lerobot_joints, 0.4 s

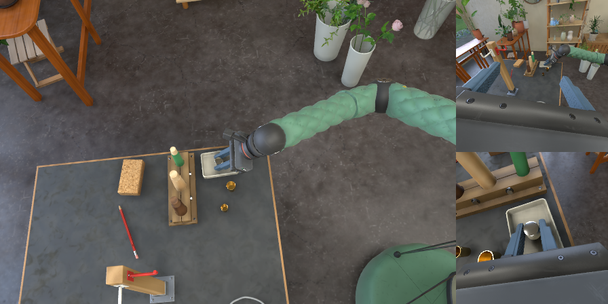R joints 37 43 -31 112 -146 75 32, 858 -288 902, 73 10 -68, 14 -99 0, 26. L joints 62 70 -34 124 -67 43 -33, 669 253 1287, 47 -85 -23, -86 -38 -34, 110. Torso joints 608. Camera 692 138 1975, 12 -39 -91, -99 -11 -8
{"right_j1.pos": 36.6, "right_j2.pos": 42.7, "right_j3.pos": -30.9, "right_j4.pos": 112.3, "right_j5.pos": -146.0, "right_j6.pos": 75.4, "right_j7.pos": 31.7, "right_grip.pos": 24, "left_j1.pos": 61.9, "left_j2.pos": 70.2, "left_j3.pos": -34.0, "left_j4.pos": 123.9, "left_j5.pos": -67.5, "left_j6.pos": 43.3, "left_j7.pos": -32.9, "left_grip.pos": 100, "t1.pos": 607.6}

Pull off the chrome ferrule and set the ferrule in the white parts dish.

{"right_j1.pos": 36.7, "right_j2.pos": 42.8, "right_j3.pos": -30.9, "right_j4.pos": 112.6, "right_j5.pos": -146.0, "right_j6.pos": 75.7, "right_j7.pos": 31.9, "right_grip.pos": 34, "left_j1.pos": 61.9, "left_j2.pos": 70.3, "left_j3.pos": -34.0, "left_j4.pos": 124.0, "left_j5.pos": -67.4, "left_j6.pos": 43.2, "left_j7.pos": -32.9, "left_grip.pos": 100, "t1.pos": 607.6}
